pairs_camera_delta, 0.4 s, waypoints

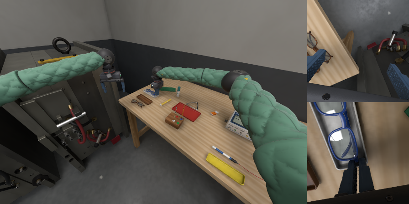R 35 -75 938, 0 79 61, 72 -43 55, 6. L -259 -78 685, 0 79 62, -100 6 -7, 110. Camera 1348, 0 -79 -62

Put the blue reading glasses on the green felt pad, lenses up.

R: position x=+1 y=-12 z=-8 grip=-6 | L: position x=+0 y=+0 z=+0 rotation rx=+0.0 ry=+0.0 rz=+0.0
